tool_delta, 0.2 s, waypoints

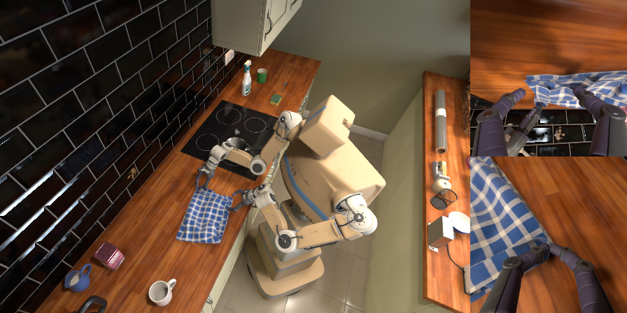R -172 1226 798, -47 79 -39, -64 0 77, 0, tips 0 -6 147, 0 8 148. L 16 1219 702, -67 72 19, -26 1 -96, 74, tips 0 46 146, 0 -44 147. Camera 2165, 2 77 64, 100 -3 0

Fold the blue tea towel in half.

R499503501501501500501t500510495i500485493 L500500500501501499501t500501500i500500501
